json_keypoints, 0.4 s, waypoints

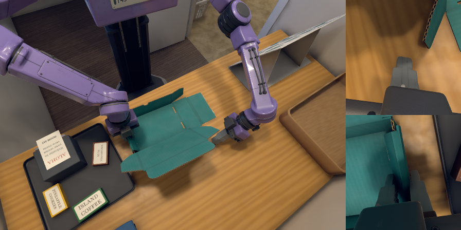R 494 -222 46, 12 0 -99, -1 -100 0, 21. L 656 77 28, -1 -65 -76, -87 38 -32, 0. Base. Camera 748 -215 713, -35 25 -90, 46 89 7
{"right": {"points": [480.4, -221.4, 164.9, 494.6, -200.9, 45.7, 494.2, -242.3, 45.8]}, "left": {"points": [657.1, 155.5, 118.7, 647.8, 80.7, 24.8, 665.1, 73.1, 31.2]}, "base": [0.0, 0.0, 0.000]}

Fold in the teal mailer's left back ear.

{"right": {"points": [479.6, -218.7, 157.9, 492.2, -207.5, 37.9, 492.2, -240.1, 39.3]}, "left": {"points": [657.4, 155.5, 117.5, 648.6, 80.4, 23.8, 666.0, 72.9, 30.3]}, "base": [0.1, 0.0, 0.001]}
